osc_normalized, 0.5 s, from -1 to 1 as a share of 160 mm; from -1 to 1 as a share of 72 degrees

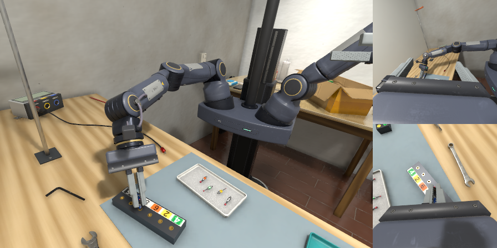R 777 -15 47, 35 55 -76, 84 -54 0, 6. L 456 280 389, 27 -96 -7, -92 -23 -32, 110. Camera 994 225 405, -77 -46 -45, -54 84 7

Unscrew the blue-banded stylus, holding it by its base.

[0.007, 0.006, 0.004, 0.000, 0.001, -0.082, 0.74, 0.000, 0.001, 0.000, 0.000, 0.000, 0.000, -1.00]
